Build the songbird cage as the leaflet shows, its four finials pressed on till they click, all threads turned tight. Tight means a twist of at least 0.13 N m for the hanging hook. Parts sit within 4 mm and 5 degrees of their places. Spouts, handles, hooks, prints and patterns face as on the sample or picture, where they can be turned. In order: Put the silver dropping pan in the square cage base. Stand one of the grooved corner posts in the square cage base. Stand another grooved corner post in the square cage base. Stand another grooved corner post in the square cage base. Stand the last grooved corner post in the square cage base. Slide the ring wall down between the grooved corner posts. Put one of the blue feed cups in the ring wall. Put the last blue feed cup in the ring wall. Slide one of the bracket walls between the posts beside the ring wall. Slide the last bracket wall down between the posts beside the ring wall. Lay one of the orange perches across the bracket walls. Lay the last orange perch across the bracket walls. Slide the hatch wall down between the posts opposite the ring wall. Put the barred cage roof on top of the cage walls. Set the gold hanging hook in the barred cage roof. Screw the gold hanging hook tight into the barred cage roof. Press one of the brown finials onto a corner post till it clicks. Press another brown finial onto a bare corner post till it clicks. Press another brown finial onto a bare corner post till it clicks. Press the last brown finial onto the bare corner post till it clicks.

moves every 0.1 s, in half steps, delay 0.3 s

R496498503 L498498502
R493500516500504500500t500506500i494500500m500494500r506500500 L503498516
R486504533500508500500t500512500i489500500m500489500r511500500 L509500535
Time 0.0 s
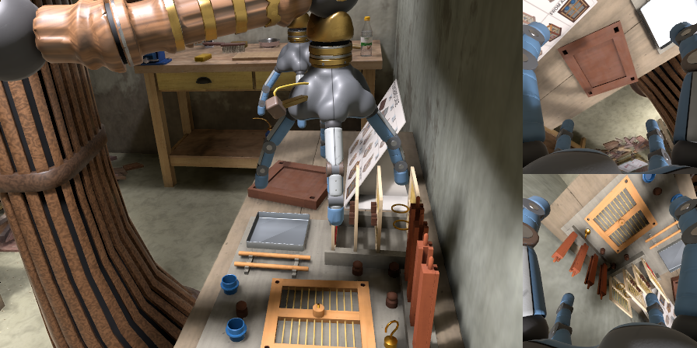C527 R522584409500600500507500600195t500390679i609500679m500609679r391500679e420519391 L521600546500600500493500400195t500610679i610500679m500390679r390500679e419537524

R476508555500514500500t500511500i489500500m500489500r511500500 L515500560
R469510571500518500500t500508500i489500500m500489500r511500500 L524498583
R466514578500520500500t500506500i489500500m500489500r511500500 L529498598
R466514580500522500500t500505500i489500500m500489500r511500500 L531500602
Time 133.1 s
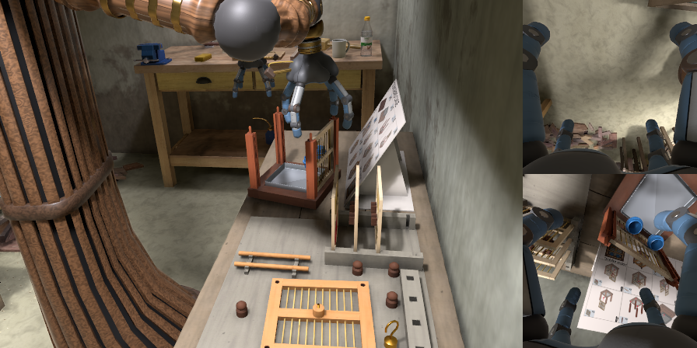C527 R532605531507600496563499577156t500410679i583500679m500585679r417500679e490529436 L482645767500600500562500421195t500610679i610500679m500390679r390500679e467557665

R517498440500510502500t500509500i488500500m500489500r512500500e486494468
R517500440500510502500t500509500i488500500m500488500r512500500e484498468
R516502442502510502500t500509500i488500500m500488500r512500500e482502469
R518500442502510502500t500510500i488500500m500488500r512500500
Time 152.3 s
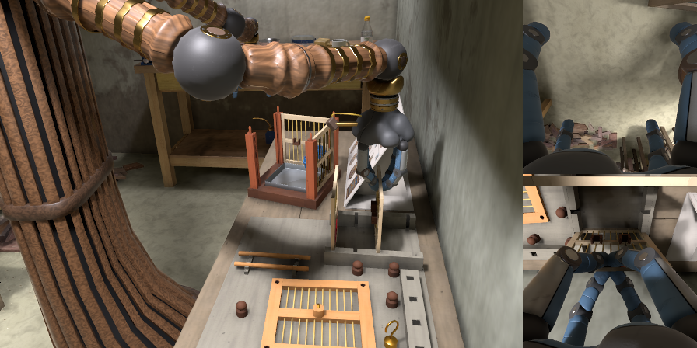C527 R561626480500600500583500556006t500487677i510496675m498512677r488503677e477538418 L482645767500600500562500421195t500610679i610500679m500390679r390500679e467557665

R496450499500500500500i467508473m505461467r539494466e509472496
R494430501500502500500e509468494
R489414508500508500500e511464494
R479404520500516502500t499527480i467509473r539492466e509462494
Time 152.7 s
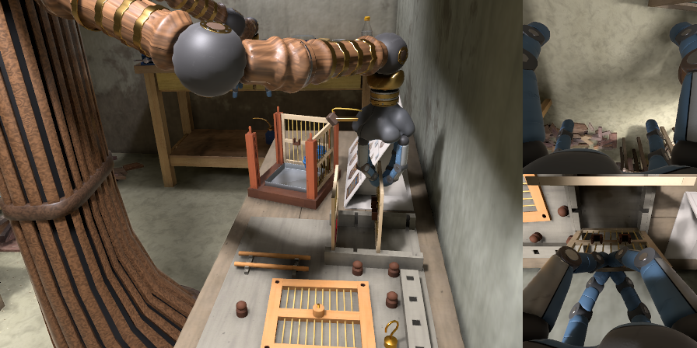C527 R561620480501600500583500555006t500487677i510497675m498512677r488503677e478535417 L482645767500600500562500421195t500610679i610500679m500390679r390500679e467557665

R472402526500522502500e512462498
R471400528500524502500t499526480i467510473e510462498
R471402528500526502500e513464504
R467406531500530502500t499526480i467511473r539491466e516464509
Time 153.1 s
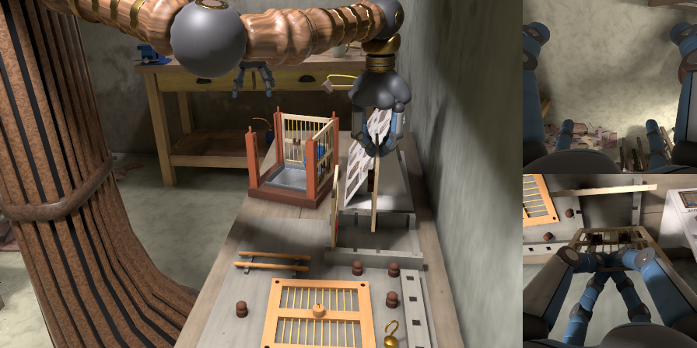C527 R556598485501600499590500544006t500487677i510496675m498512677r488503677e479527414 L481645767500600500562500421195t500610679i610500679m500390679r390500679e467557665

R464422535500534500500t499526481i468511474m505461468r539490466e514474512
R461446540500536500500e513486514
R459468542500536502500t499526481i468512474e514496518
R459480542502536502500t499526481i468513474r539489466e512504518
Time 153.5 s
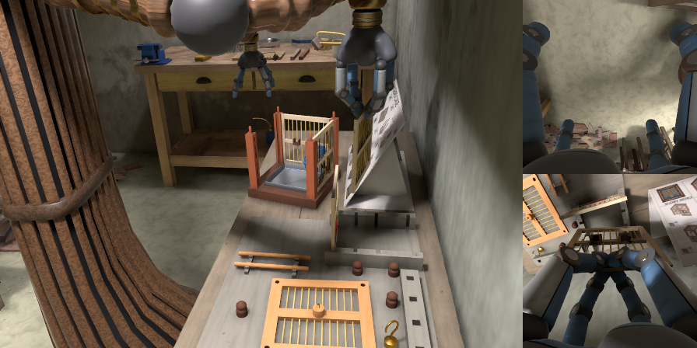C527 R550581491501600499597499525006t500487676i510497675m498512677r488503677e480519414 L482645767500600500562500421195t500610679i610500679m500390679r390500679e467557665

R459484540500536502500t499526480m506461467e512506520
R459484540500536502500t499526480r539489465e514496520
R459484542500536500500t498526480i468514474r539488465e515472514
R459484540500536500500t498526480e515468514
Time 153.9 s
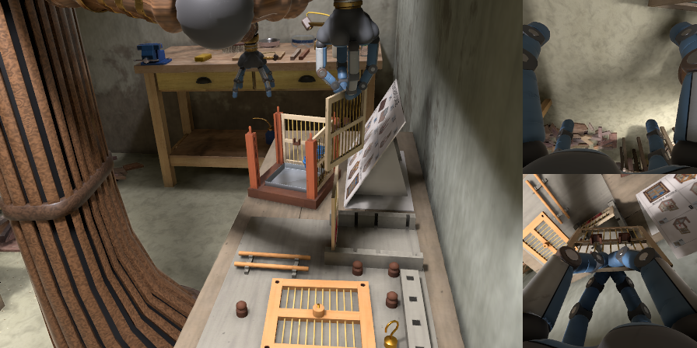C527 R541575502500600499600500494006t500487676i510497675m498512677r488503677e482519416 L482645767500600500562500421195t500610679i610500679m500390679r390500679e467557665

R459484540502536500500t498526480i468515474e514486518
R461484540502536502500t498526481r539487465e515500524
R459484540500538502500t498526481
R459482540500538500500t498526481i468516474e518492529
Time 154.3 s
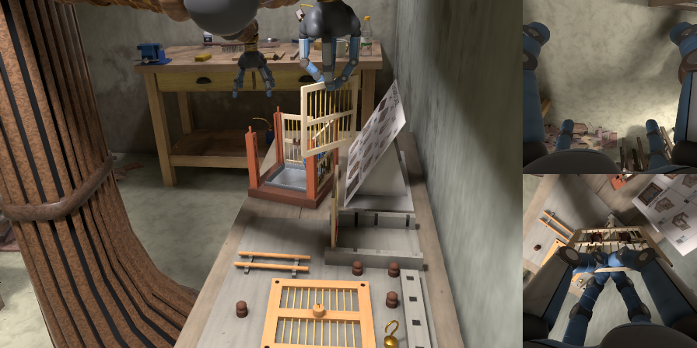C527 R532572512501600499594499467006t500487676i510497675m498512677r488503677e485514419 L481645767500600500562500421195t500610679i610500679m500390679r390500679e467557665

R459484542502536500500t498526480m507461467e516466521
R459486542502536500500t498526480i469517474r539486464e516464521
R459488540500536502500t498526480e518482529
R459494540500536502500t498526480
